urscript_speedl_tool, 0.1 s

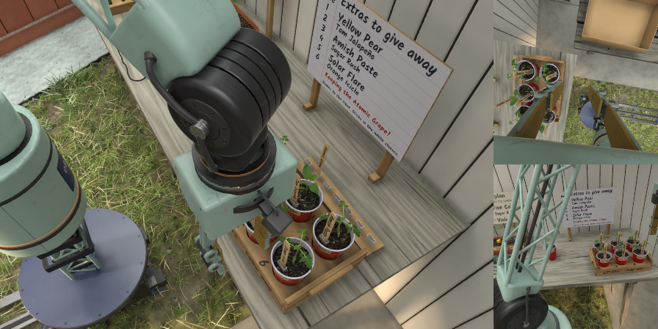R -7 562 247, 2 100 1, -85 2 -52, 70. Base. Camera 1672, 0 80 59, 100 -1 0

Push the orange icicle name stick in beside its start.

speedl(in_tool([0.001, 0.010, -0.001, 0.00, 0.00, 0.00]), a=5)
rq_move(154)
set_base([0.000, 0.000, 0.00])
